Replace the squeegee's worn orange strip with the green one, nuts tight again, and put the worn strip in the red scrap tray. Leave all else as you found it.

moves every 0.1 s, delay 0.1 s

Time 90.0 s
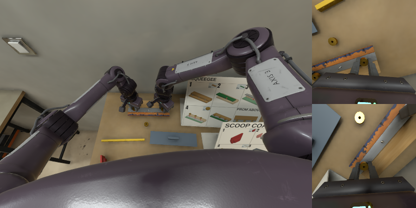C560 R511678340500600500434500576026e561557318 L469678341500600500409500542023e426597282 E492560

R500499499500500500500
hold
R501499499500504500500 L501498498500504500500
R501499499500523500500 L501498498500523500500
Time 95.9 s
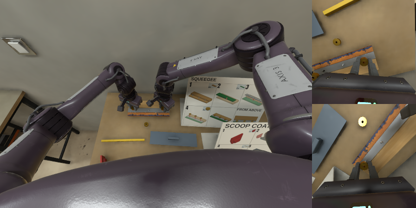C560 R512672336500600500435500576024e565553317 L468672337500600500409500542023e418593282 E492560

R503504465e512510497 L485502462e469494487
R503511467 L486509463e473493488
R502518476 L491517473e482492494
R502523487 L495522484e492493500
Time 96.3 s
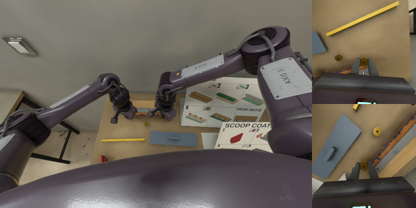C560 R513676323501600500435500576024e569558317 L462675323500600500409500542023e406590277 E492560

R501522495 L497523493e500499501
R500517498 L499519498
R500510499 L501512499
R501505498500500501514 L501505498500500500515
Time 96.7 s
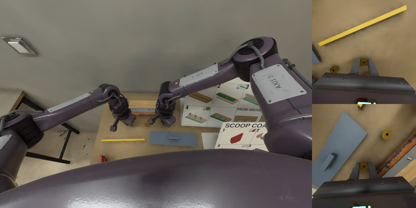C560 R513684320501600500435501576024e566563316 L461684320500600500409500542023e406591276 E492560

L500502498
R501500499
hold
hold
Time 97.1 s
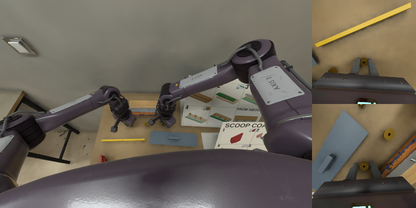C560 R513686320500600500435500576038e567564316 L461686320500600499409500542032e406591277 E492560

hold
hold
hold
R500495499 L500495499
R500491499 L500491499
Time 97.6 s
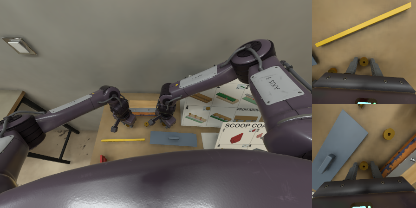C560 R513685320500600500435500576038e567563316 L461685320500600499409500542038e406591277 E492560

R500484499 L500485499
R500477499500501500540 L501479500
R501474499501506500540 L502474504500498499500e497485509
R501476498500513500540 L504474509500494497540e497477514
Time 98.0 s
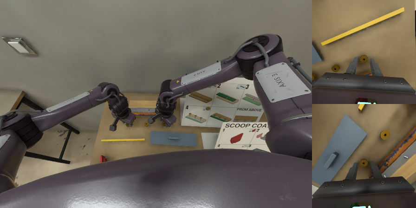C560 R513677321500600500436500577038e570558316 L461678320501600500409501542038e404587278 E492560

R501482497500525501540 L508478519499488494540e501477516
R502489496499537501532 L512483529499482491540e506486514
R502495495499546502500 L513488533498480490540e510495511
R501498495499552502500 L513492532497480490540
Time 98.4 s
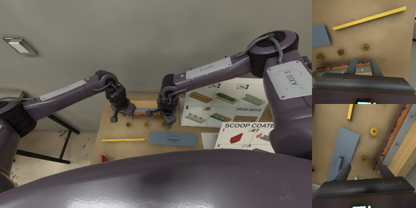C560 R514671320498600500476500597090e576559315 L465670331511599500403511522049e405581284 E492560

R501498495498554502500 L510495524498485493533
R501498495498554502500 L506497513499491496500
R501499496498554502500 L503498505
R501499499497554502500 L501499500500499499500
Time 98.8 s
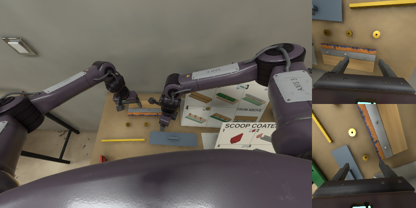C560 R514670318495600500555503583090e583566311 L468668340520598499402520502090e409581285 E492560

R501498502496554502500
R500498504496554502500e506508495
R499499505496554502500
R499499505495554502500
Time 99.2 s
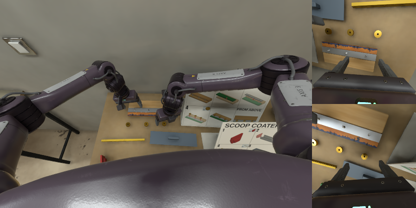C560 R514670319491600500598509515090e587570308 L469668340521598499402521502090e408581285 E492560

R500498505495554502500
R500498505495554502500
R500499505494554502500
R499499506493554502500
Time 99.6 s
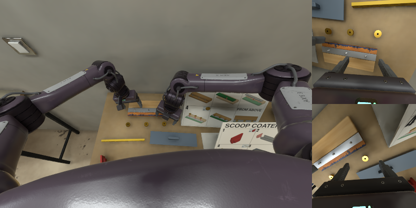C560 R514669322488599500577509436090e590576304 L469668340521598499402521502090e408581285 E492560

R499498506493554502500e500507496
R499498507493553502500
R499498509492553502500
R499499510492553502500
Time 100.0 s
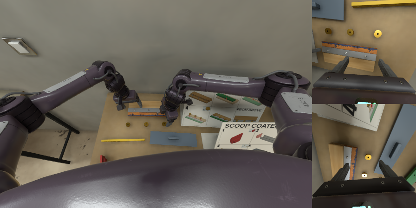C560 R513669325485599500505501400090e591580302 L469668340521598499402521502090e409581285 E492560

R499498513492553502500
R498498515491554502500
R497498516490554502500e493507500
R498498515490552502500e493506501
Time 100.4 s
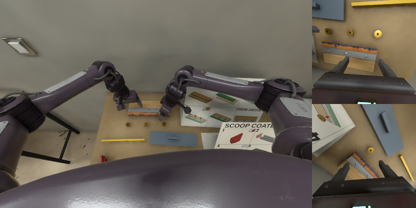C560 R513669332482598500430487430090e590584300 L469668340521598499402521502090e408581285 E492560

R498498514491547502500
R499499512492540502500
R499499508495529501500
R499499504497517500500
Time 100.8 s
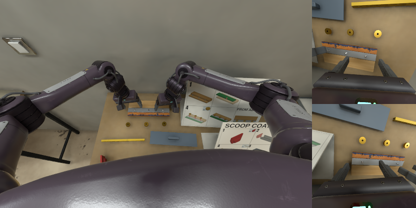C560 R512668338479598500403479490090e588586299 L469668340521598499402521502090e408581285 E492560

R499499501499508500500
hold
hold
R501503499 L500504499
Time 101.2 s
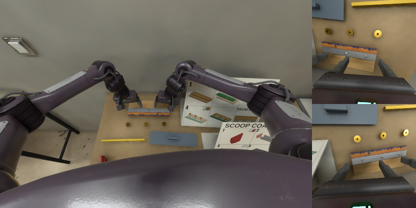C560 R512668339479598501402479502090e588587299 L469668340521598499402521502090e408581285 E492560

R501508499 L500509499
R500514499 L500514499
R499518499 L500517499
R499519498 L500519498
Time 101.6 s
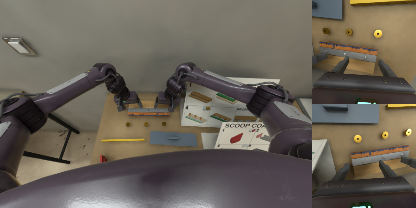C560 R512673339479598501402479502090e586589299 L469673340521598499402521502090e410584285 E492560

R499517498 L500518498
R498512498 L502512499
R497508499 L504507499
R496503499 L504503499
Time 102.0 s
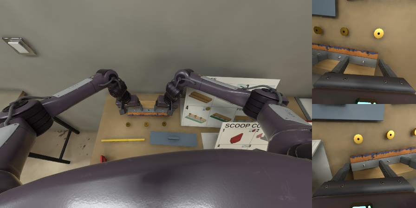C560 R511680339479598501402479502090e584591298 L469680340521598499402521502090e413586285 E492560

R495500499 L504501498
R496499499 L503499498
L503499498
R497499499500500501500
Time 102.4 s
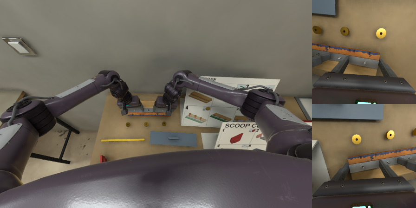C560 R510680339480598501402480502091e583591298 L470680340520598499402520502090e414586285 E492560

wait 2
R497498499 L503498499
R497497499 L503497499
R497494499 L503494499
R497491499 L503491499
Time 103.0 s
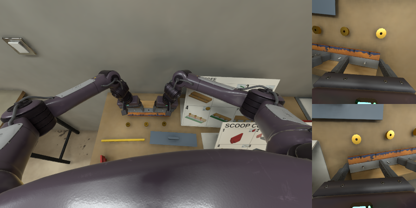C560 R510680339480598500402480502091e583591298 L470680340520598499402520502090e414586285 E492560

R497488499 L504488498
R497485499 L504485498
R497485499 L503484499
R497486499e500493505 L503486499
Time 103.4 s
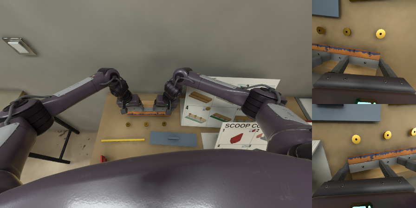C560 R510675339480598501402480502091e585590299 L470675340520598499402520502090e412584285 E492560

R497489499 L503490499
R497492499 L503493499
L503495499
hold
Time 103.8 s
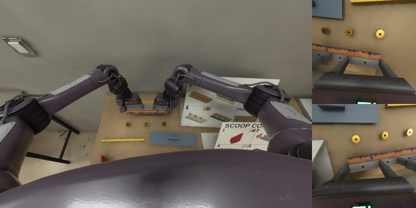C560 R510672339480598501402480502091e585588299 L470672340520598499402520502090e411584285 E492560

hold
hold
R497498502 L503498502
R497498506 L503498506
R497497513 L503498513
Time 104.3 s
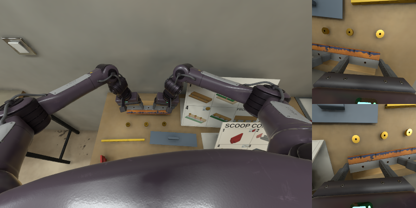C560 R510672340480598501402480502091e585588300 L470672341520598499402520502090e412583286 E492560

R497497518 L504498518
R498498522 L504498522
R497499523 L504499523
R497501519 L503501519
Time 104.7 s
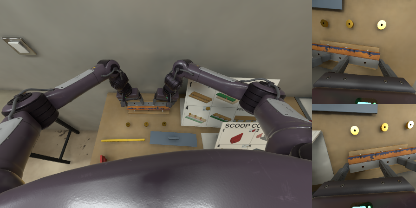C560 R510672348480598500402480502091e580587303 L470672349520598499402520501090e420581291 E492560

R497504513 L503503514
R497506507 L504506507
R497506502 L503507501
R497505499 L503505498
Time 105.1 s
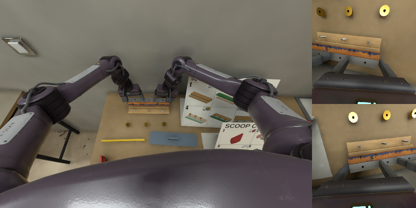C560 R510675354480598500402480502091e576587304 L470675355520598499402520502090e426581292 E492560

R497502499 L503502498
R497500499
hold
hold
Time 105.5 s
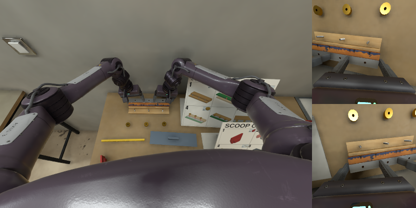C560 R511677354480598501402480502091e576587304 L470677355520598499402520502090e427582293 E492560

R498499499 L502499498
R499499499 L501499498
R502497499 L498497498
R505493499 L495494498
R506486498 L494486499
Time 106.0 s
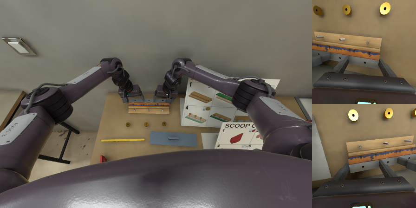C560 R511676354479598501402479502090e577587304 L470676355520598499402520502090e425581292 E492560

R504480497500498500472 L496480498501502499460
R504475495502490501500 L499478496502510499460e492488503
R504472492504480501500 L503480493504520499460e492487503
R506473488507468501500 L507485491507532499500e493489502
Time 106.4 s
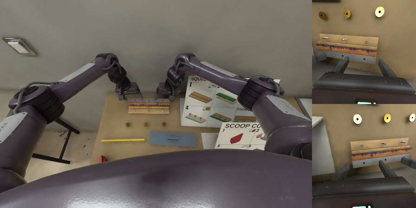C560 R513667353478598501403479491090e583583304 L469668354521598500403521513090e420577293 E492560

R508475484510459502500 L509492489510542498460e494492501
R510477481511452502500 L511496488512548497472e495492501
R510478481512449502500 L510498487512551497500
R510480481513448502500 L510499488513552498500
